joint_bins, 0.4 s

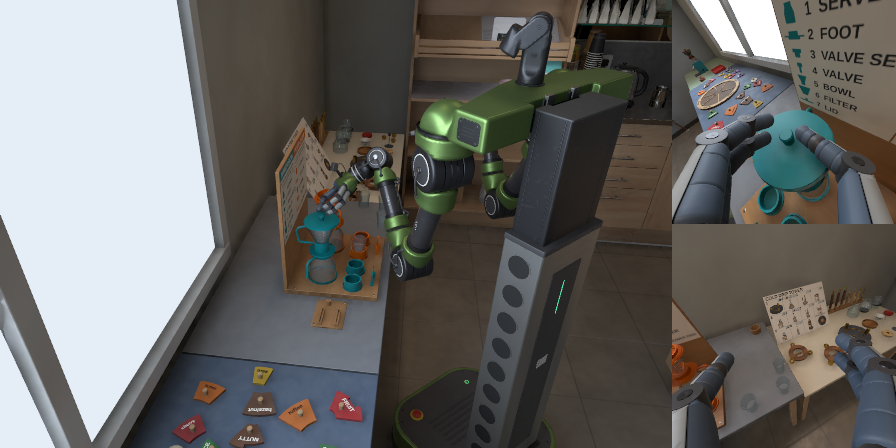R joints 21 21 127 77 -102 72, 602 -215 379, 85 36 -38, 39 -92 0, 112, tips 0 -65 146, 12 64 147, -12 64 147. L joints -16 11 125 -54 -103 132, 467 315 274, -18 89 -42, 93 1 -37, 24, tips 0 21 145, 12 -19 146, -12 -21 147. Torso joints 573. Base. Camera -706 1101 1075, 70 -49 -52, -58 -81 -1

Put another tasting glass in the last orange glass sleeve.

92 113 114 60 147 149 161 128 140 128 128 115 128 128 115 128 117 136 143 146 129 123 49 128 128 128 128 128 128 128 128 128 128 128 128 128
